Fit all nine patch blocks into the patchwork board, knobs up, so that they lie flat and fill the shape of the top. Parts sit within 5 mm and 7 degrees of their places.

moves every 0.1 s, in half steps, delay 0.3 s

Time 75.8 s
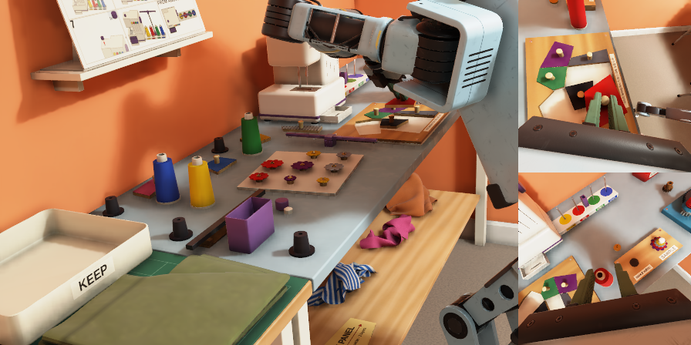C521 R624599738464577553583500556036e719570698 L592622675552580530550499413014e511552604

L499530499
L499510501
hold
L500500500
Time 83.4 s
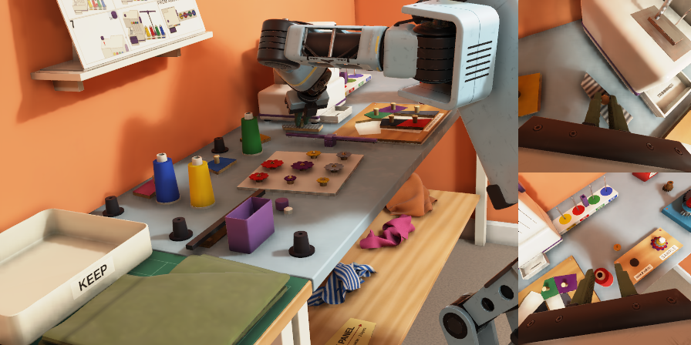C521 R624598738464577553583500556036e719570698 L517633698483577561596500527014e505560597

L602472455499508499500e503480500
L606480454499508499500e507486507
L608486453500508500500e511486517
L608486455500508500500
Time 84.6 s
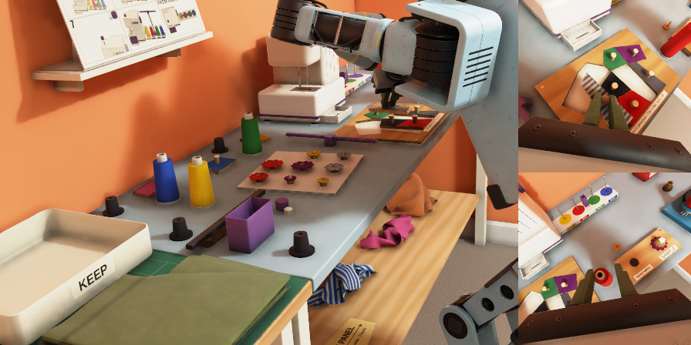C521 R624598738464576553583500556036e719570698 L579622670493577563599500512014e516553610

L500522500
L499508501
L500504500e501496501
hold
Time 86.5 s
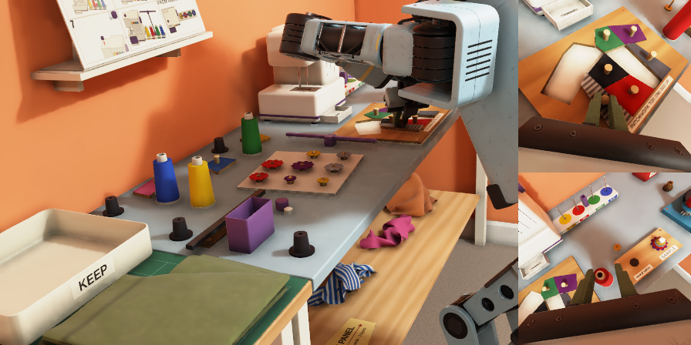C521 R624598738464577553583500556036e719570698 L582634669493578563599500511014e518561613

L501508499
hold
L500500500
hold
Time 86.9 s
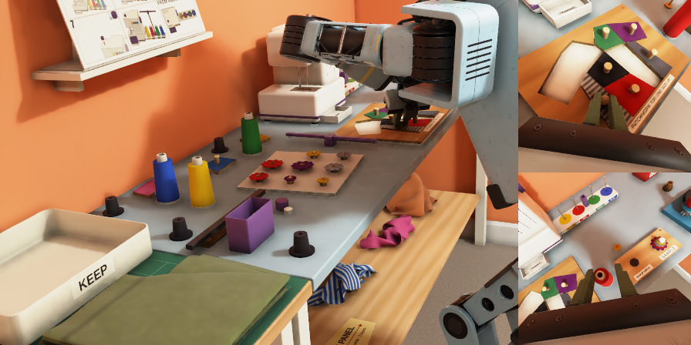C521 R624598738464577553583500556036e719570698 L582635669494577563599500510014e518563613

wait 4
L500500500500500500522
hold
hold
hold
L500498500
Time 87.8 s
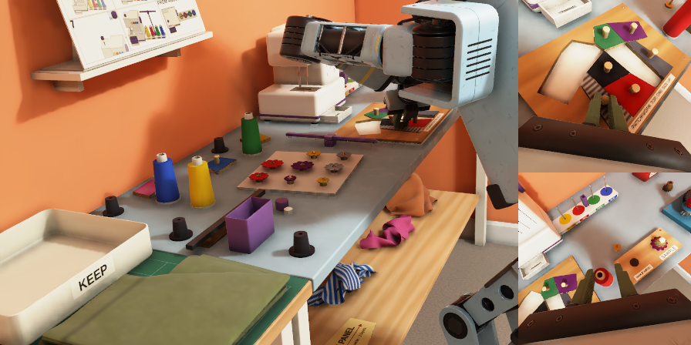C521 R624598738464577553583500556036e719570698 L582635669494577563599500510025e518563613

L500484500
L499468499
L480456494500494500500
L455450486500484500500e478462472
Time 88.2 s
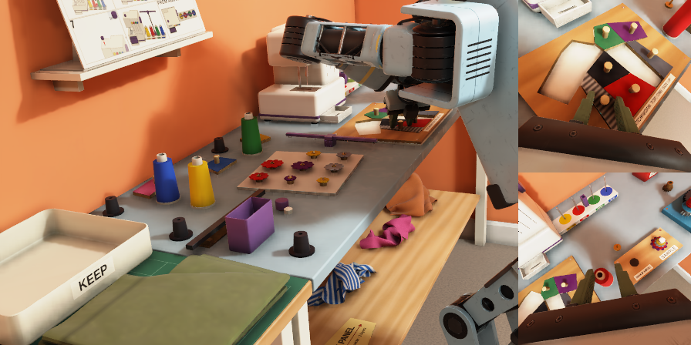C521 R624598738464577553583500556036e719570698 L582635669494578563599500510036e518562613

L422460473500472500500e458468452
L393476463500464500500e449484435
L379488457500458500500e445492425
L376492457501458501500e452492423
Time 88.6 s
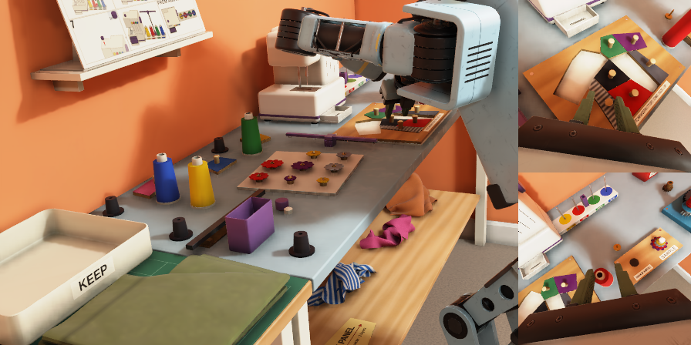C521 R624598738464577553583500556036e719570698 L576625667489577562598500518036e513555606

L376494457501458501500e455492421
L377492455500458500500e462498416
L377494455500458500500e467498418
L376494457501456501500e474498419
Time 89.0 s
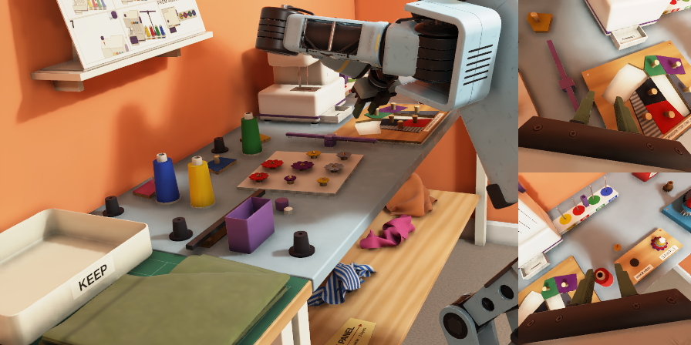C521 R624598738464577553583500556036e719570698 L549622658470577556588500547036e501553589

L377498455501456501500e478506424
L379498457499458501500e482508428
L379498457499458501500e488506433
L380498455501458501500e495502441
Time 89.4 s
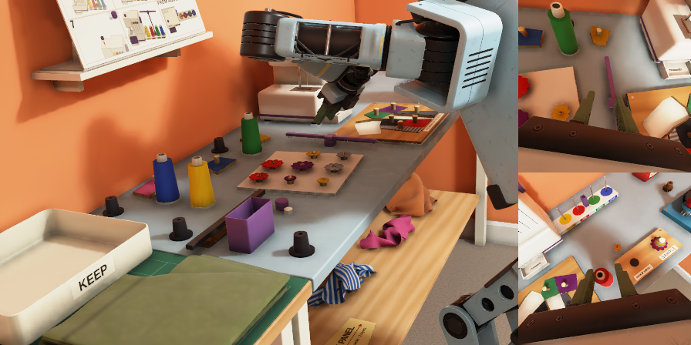C521 R624598737464576553583500556036e719570698 L522621648454577544568499573036e495554571

L380498455501458501500e496504450
L380500455499458501500e496506456
L379500457499458501500e497506466
L380502455501460501500e500506475
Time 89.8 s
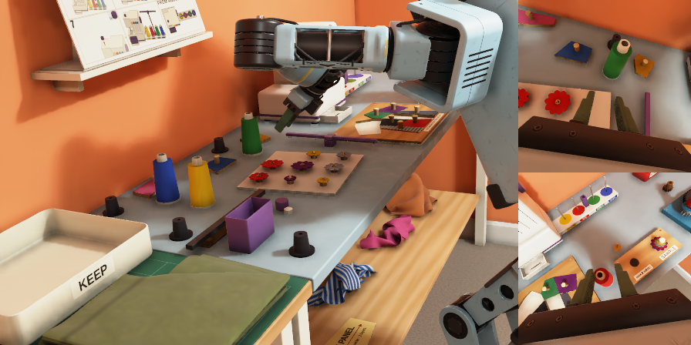C521 R624598738464577553583500556036e719570698 L495621638442576527542499591036e493555557

L381502457501460501500e499504482
L381502457500458503500e500504497
L383504455499458501500
L386506458500460500500
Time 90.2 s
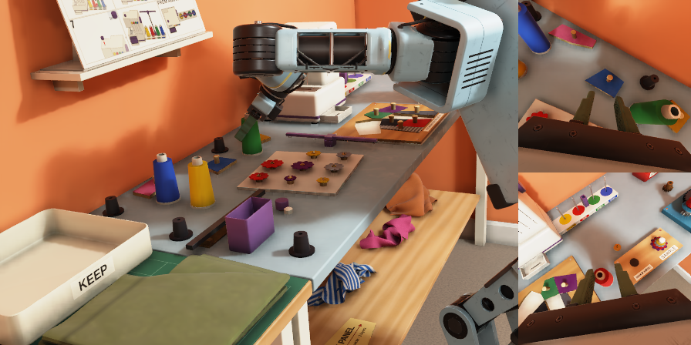C521 R624598738464577553583500556036e719570698 L465621627435576505508499600036e493556551

L394506461500464500500
L405508464500468503500
L427514474500476503500e501506530
L451520484500486500500
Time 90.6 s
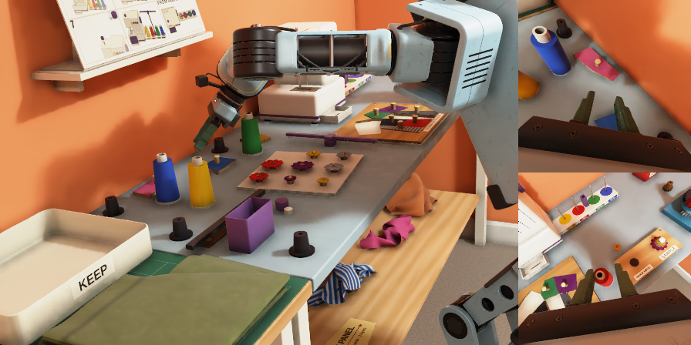C521 R624598738464577553583500556036e719570698 L443622618436576487480500598036e492558554

L473514493500494500500
hold
L499500501
hold
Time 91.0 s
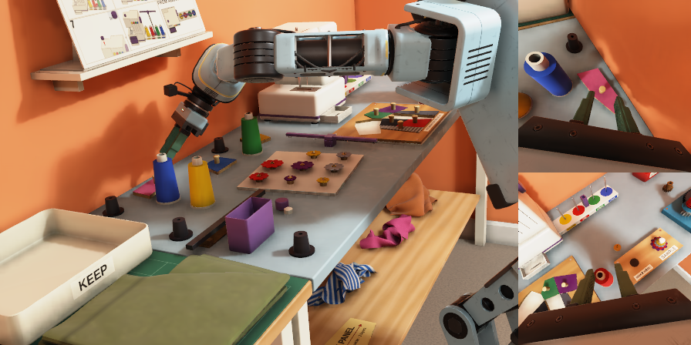C521 R624598738464577553583500556036e719570698 L429625613439576477465500594036e493560559

hold
L494514497
L486528491
L480538489
L480540489
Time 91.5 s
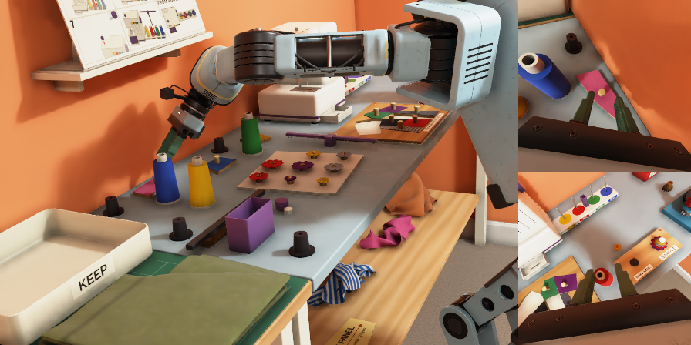C521 R624598738464577553583500556036e719570698 L428626613439576477465500594036e493561559

L483534491
L487524496
L493512499
L499504499
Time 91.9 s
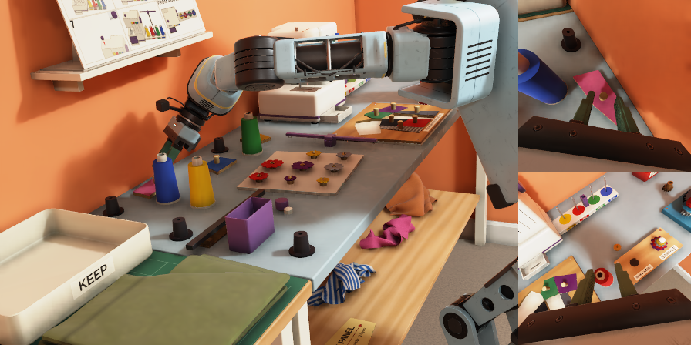C521 R624598738464577553583500556036e719570698 L424634610439576477465500594036e493565561

hold
hold
L500500500500500500464
hold
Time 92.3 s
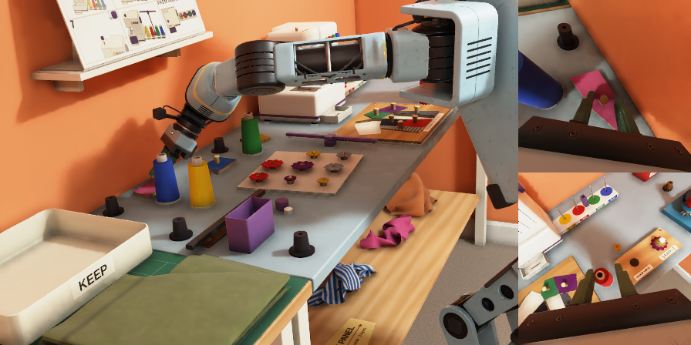C521 R624598738464577553583500556036e719570698 L423636610439576477465500594036e493566561

hold
hold
hold
hold
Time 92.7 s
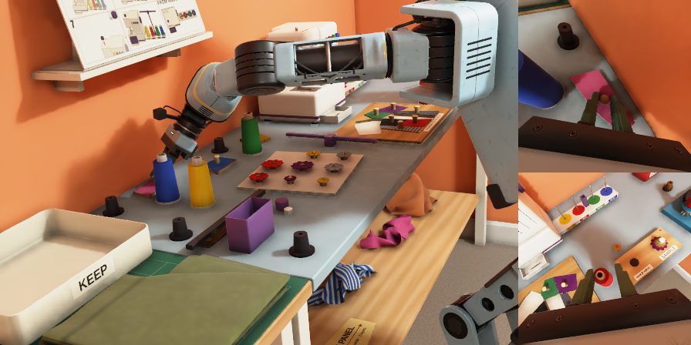C521 R624598738464577553583500556036e719570698 L423636610439576477465500594015e493566561

L501494501
L501470507500504500500
L506446517500510500500
L532452536500528500500
L565474551499548501500e499476456
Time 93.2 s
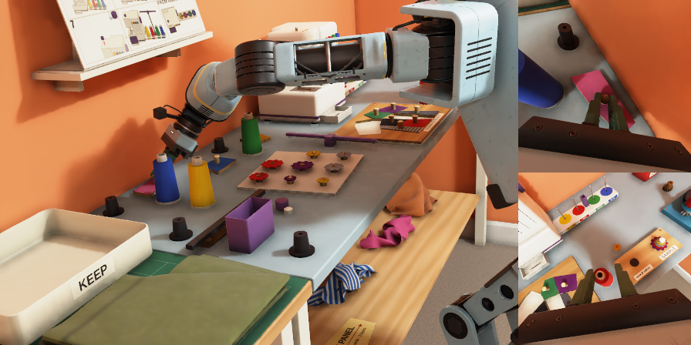C521 R624598738464577553583500556036e719570698 L423634611438576478466500594015e493565560

L592484550499560501500e500478441
L609486542500560500500
L619486535501556499500
L621488535501548499500
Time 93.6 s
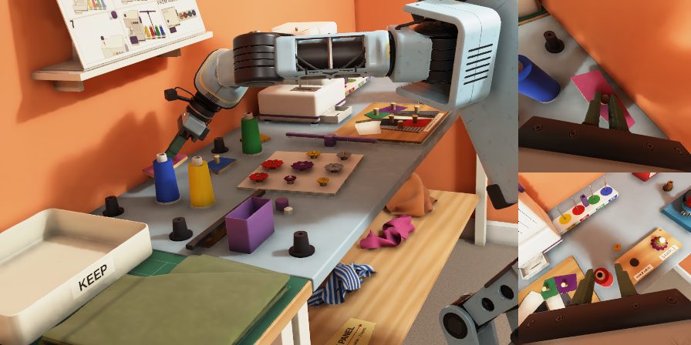C521 R624598738464577553583500556036e719570698 L435626620434575498498500600015e492559552

L623490536500538500500e501496487
L621492537499528499500e499490510
L621492537499518499500e497488534
L619494537500510500500e498490555
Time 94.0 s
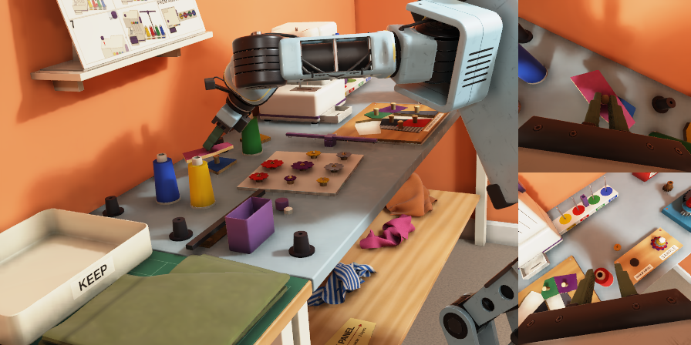C521 R624598737464577553583500556036e719570698 L462623628438575522533500594015e493559542

L619494540e498492572
L616496540499502499500e502490588
L616498543499502499500e509488600
L614498547500502500500e516494608
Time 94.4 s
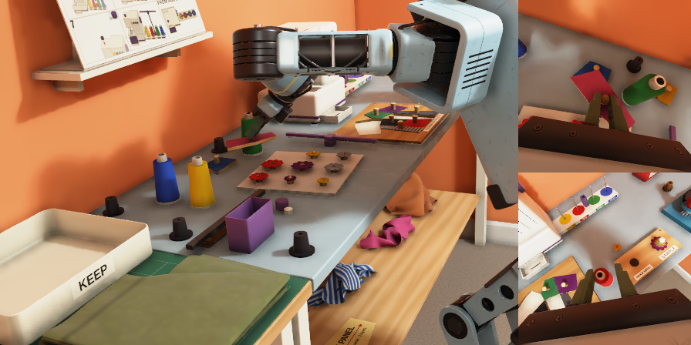C521 R624598737464577553583500556036e719570698 L491622637440575528542500591015e493557553

L614498550500504500500e526496615
L613498554500510500500e535496609
L611498559500518500500e538500601
L610496563501526499500e545496591
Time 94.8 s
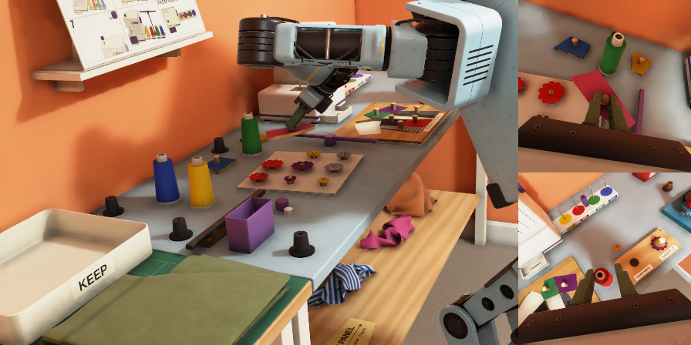C521 R624599737464577553583500556036e719570698 L517622648441575529545501589015e496555577

L613504560499536499500e546502581
L613494566501542499500e548496571
L613504563500546500500e548504565
L614498567500548500500e548502560
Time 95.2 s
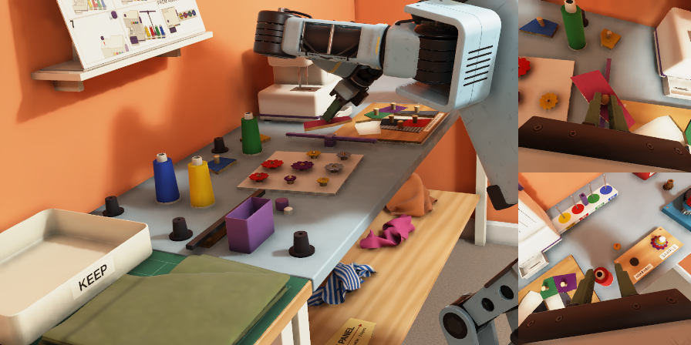C521 R624598738463576553583500556036e719569698 L538620660448575540560500580015e506554598

L614500567500548500500e549504555
L613500566500546500500e552504553
L613498566501540499500e561498553
L609502564501534499500e565504551
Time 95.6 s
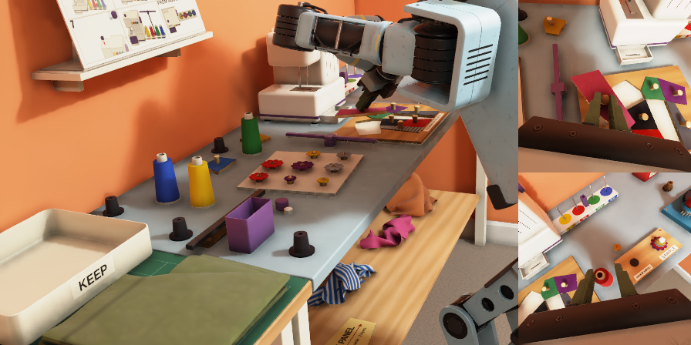C521 R624598738464577553583500556036e719570698 L563621674464576555584501554015e517555612

L599508560500526500500e568512548
L583522550500518500500e559522540
L551538531501510499500
L520546514
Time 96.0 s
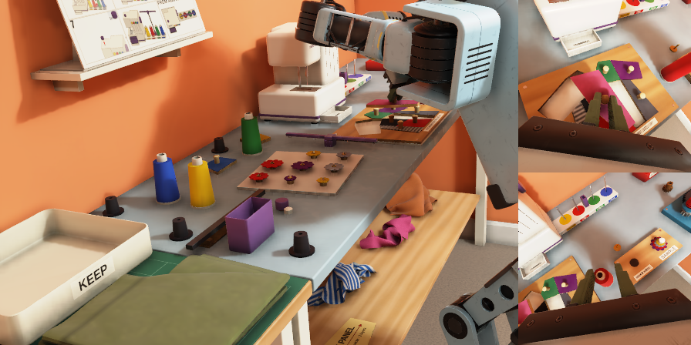C521 R624598738464577553583500556036e719570698 L587622688479576562595501531015e532556623

L503534503
L499516501500500500500
hold
L499502501
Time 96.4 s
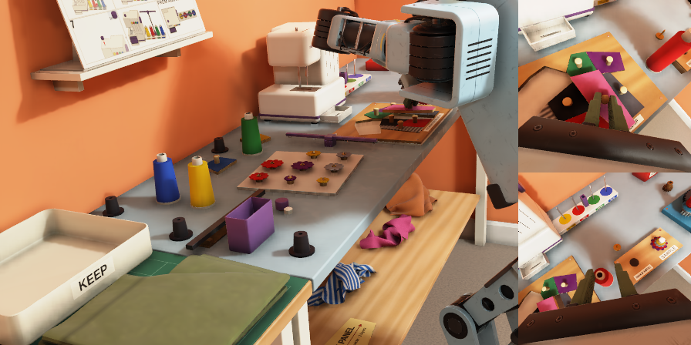C521 R624598738464577553583500556036e719570698 L594630692483575563596500526015e538563627

hold
L499500499
hold
hold
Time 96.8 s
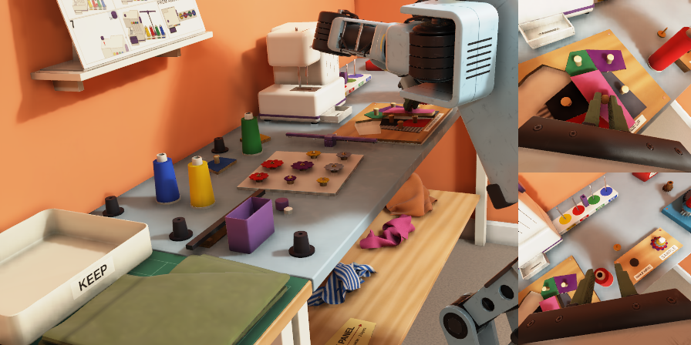C521 R624598738464577553583500556036e719570698 L594630693483576563596500526015e538563627

hold
L500502503
L501504507
L504506507
L504508504
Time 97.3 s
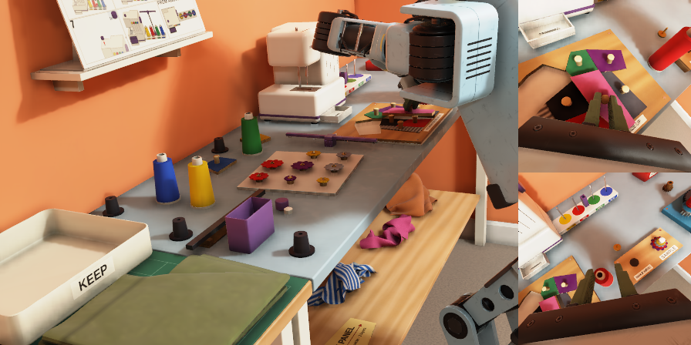C521 R624598738464577553583500556036e719570698 L594630693483576563596500526015e538563627

L501510501
L500510500
L500508500
hold
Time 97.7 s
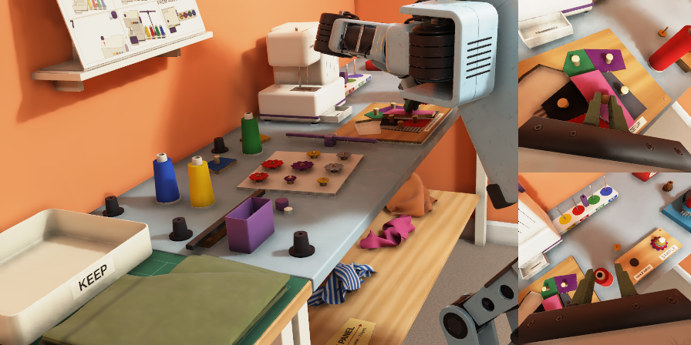C521 R624598738464577553583500556036e719570698 L594632694483576563596500526015e539565628

L499504499
L499506499
L500508500
L500508500500502500500
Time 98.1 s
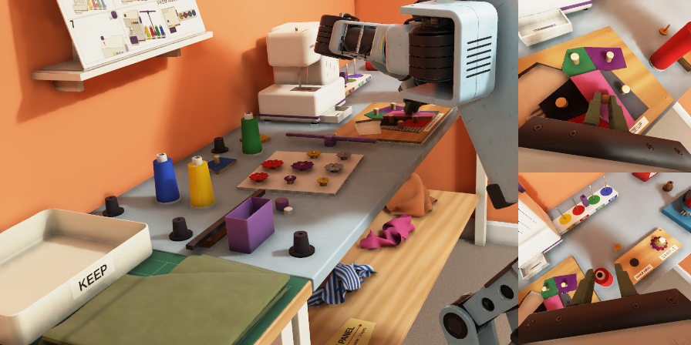C521 R624598738464577553583500556036e719570698 L594633694483576563596500526015e539565628

L500508500
hold
L500500500
hold
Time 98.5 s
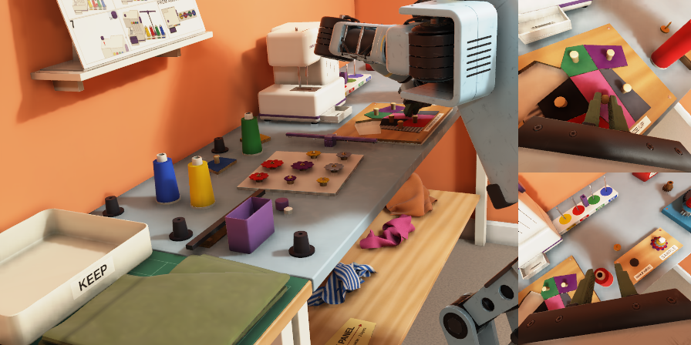C521 R624598738464577553583500556036e719570698 L594635694483575564597500525015e539566627

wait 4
L500500500500500500522
hold
hold
hold
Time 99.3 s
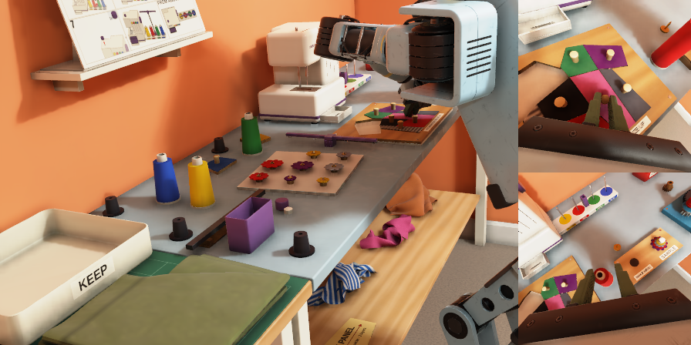C521 R624598738464577553583500556036e719570698 L594635694483576563597500525024e539566627

hold
L500488500
L499472499
L486456489500496500500
L472448474500492500500
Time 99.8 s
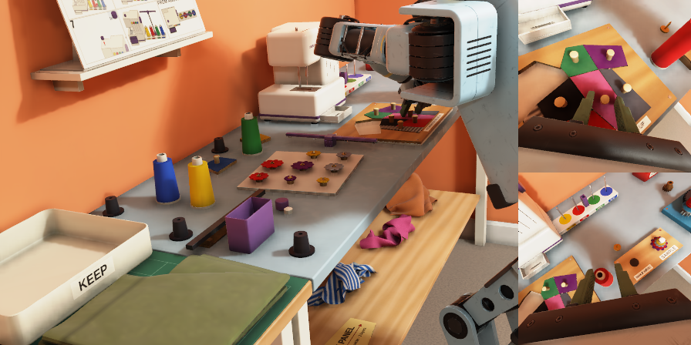C521 R624598738464577553583500556036e719570698 L594635693483576563597500525037e539566627

L447458452497486500500e456466473
L420474430497480500500e439470459
L404486423499478499500e425480444
L399492420499476499500e424488437
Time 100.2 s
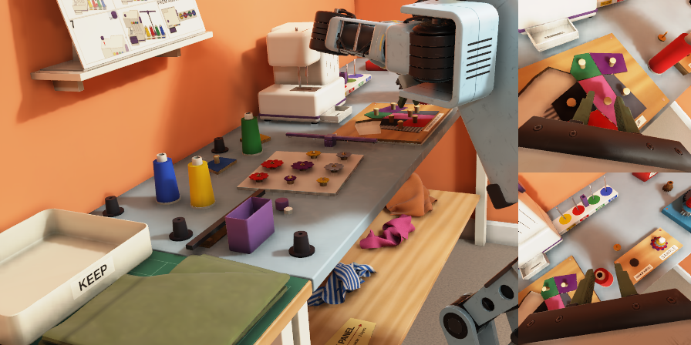C521 R624598738464577553583500556036e719570698 L590625689481576563596500529037e532559624

L396494426496474499500e425488430
L392494430496474499500e430488423
L389494433497474500500e435490418
L387496434497474500500e440494411
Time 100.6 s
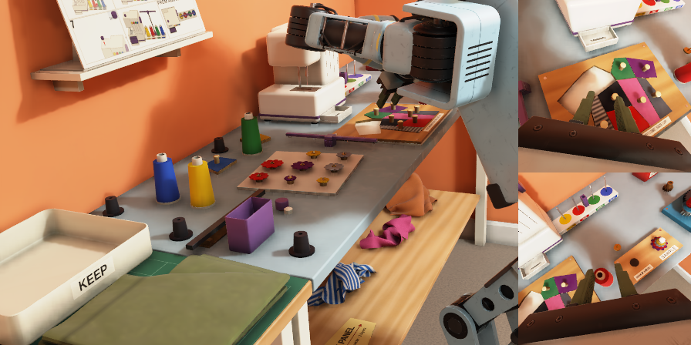C521 R624599738464577553583500556036e719570698 L569622673471577557589499545037e516556610

L387496440497474500500e441494403
L386500444496474499500e450496401
L384500448497474497500e458498398
L383494453499476499500e468496399
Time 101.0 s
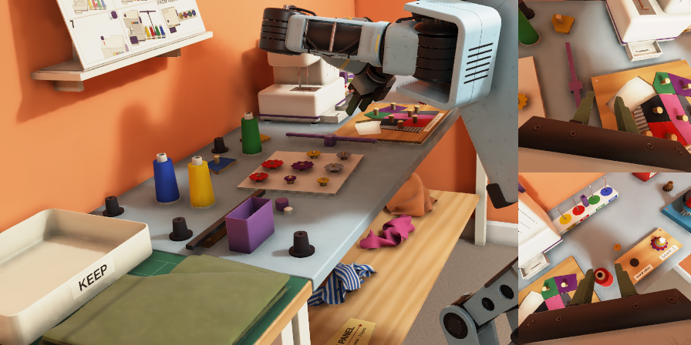C521 R624598738464576553583500556036e719570698 L545620658462578550579500561037e502554590

L380502453497476500500e477504405
L379500460499474499500e482506411
L379502465499474499500e491508422
L379502468499476499500e493508433
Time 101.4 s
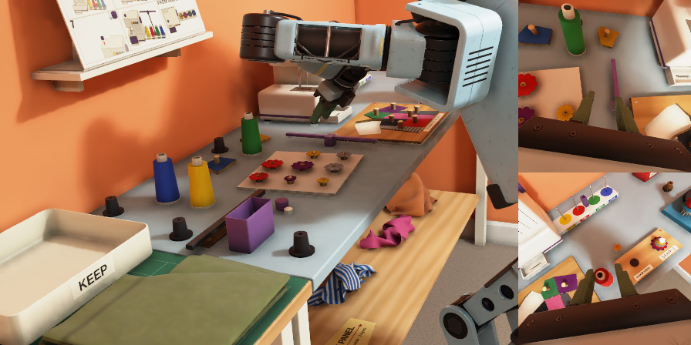C521 R624599737464577553583500556036e719570698 L519620647454580540566500575037e494554568

L377504472499476499500e497506449
L379506477499476499500e499506465
L384506482499478499500e500504477
L397508487499480499500
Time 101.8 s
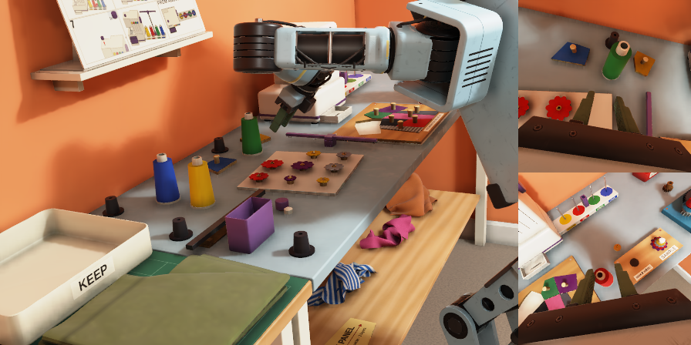C521 R624598738464576553583500556036e719570698 L492621639449581530550500586037e493556553

L418512494499484499500
L442520498500490500500
L470516501
L490508501
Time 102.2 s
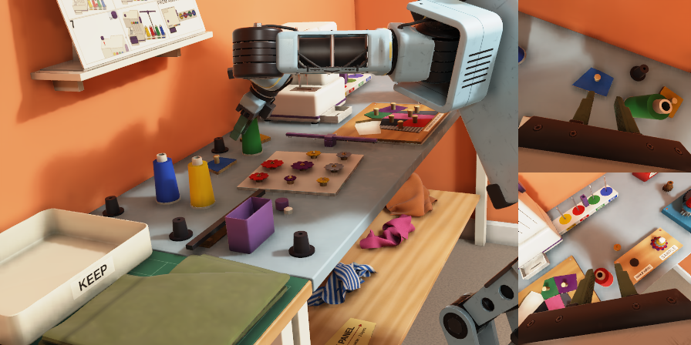C521 R624598738464577553583500556036e719570698 L468623635446582520536500593037e493557551

L499502501500500500500
hold
hold
L494514500
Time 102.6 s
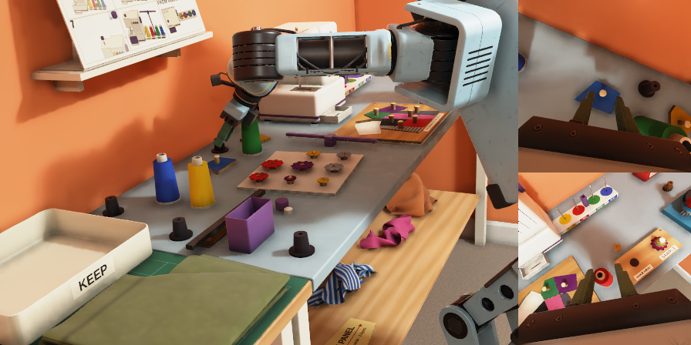C521 R624598738464577553583500556036e719570698 L462625636446582519533500594037e492558552

L489530503
L484542504
L483542506
L484536504
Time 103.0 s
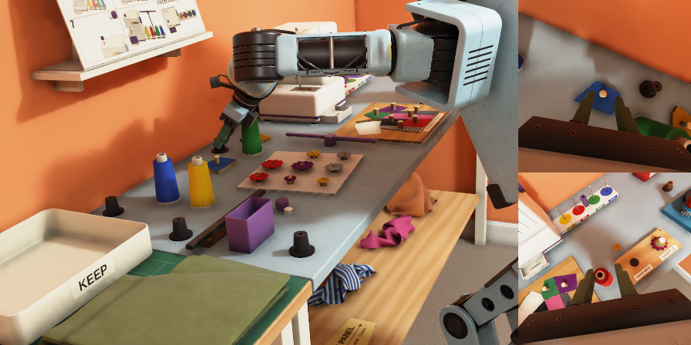C521 R624598737464577553583500556036e719570698 L461629636446582519533500594037e492560552

L489526503e500506511
L494514503e500500508
Le500498503
hold
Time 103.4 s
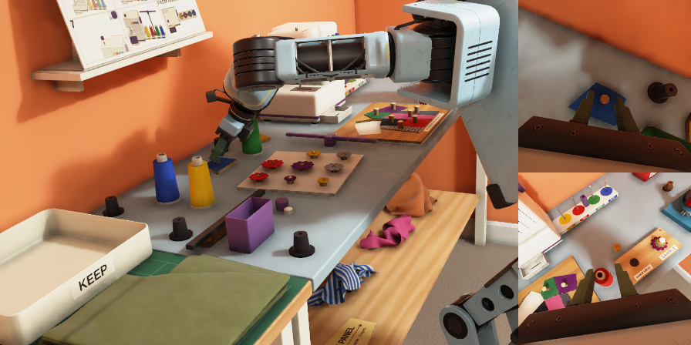C521 R624598738464577553583500556036e719570698 L458637637446582519533500594037e492562555

hold
L500500500500500500464
hold
hold
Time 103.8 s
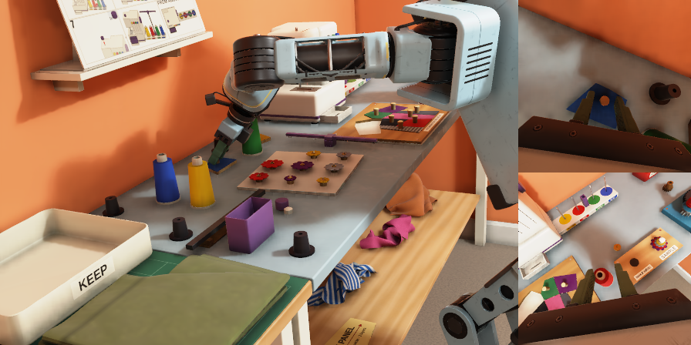C521 R624598738464577553583500556036e719570698 L458637637446582519533500594037e492562556

hold
L500494500
L503466500500502500500
L511438500500508500500
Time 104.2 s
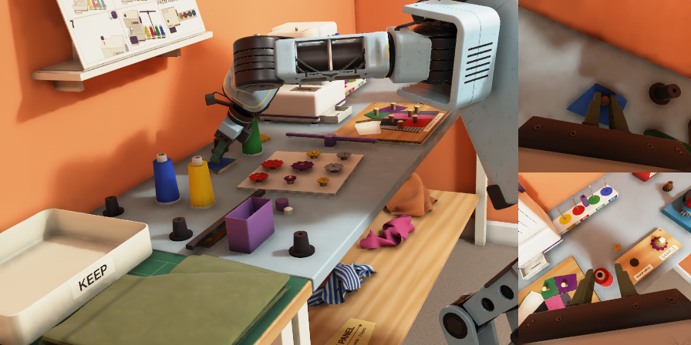C521 R624598738464577553583500556036e719570698 L458637637446582519533500594015e492562556

L542430497500526500500
L574436498500544500500
L592454499500556500500e505486439
L598472502500562500500e505492445
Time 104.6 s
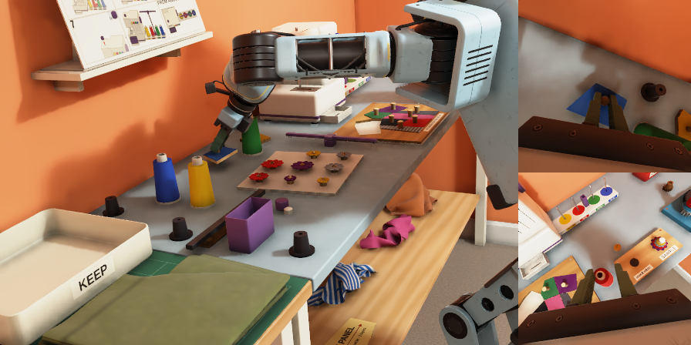C521 R624598738464577553583500556036e719570698 L462626637448582524542500591015e492559550

L598484508500564500500e504500456
Re499500501 L599492512499564499500e504500470
L597496516499564499500e503498483
L595498519500564500500e501498493
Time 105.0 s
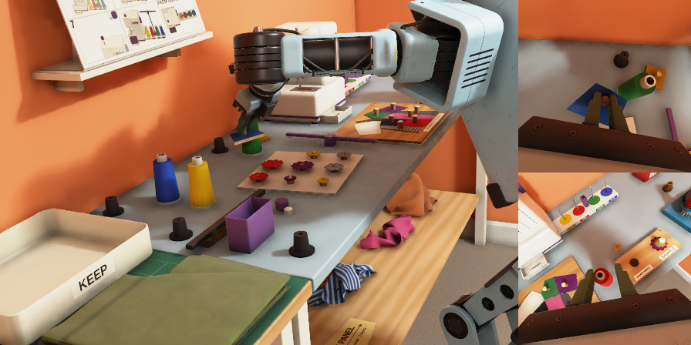C521 R624598738464577553583500556036e719569698 L482619637463582544577500564015e494557539

L593498523501564499500
L593502523499564499500
L592502527500564500500
L590502532500564500500e496490544
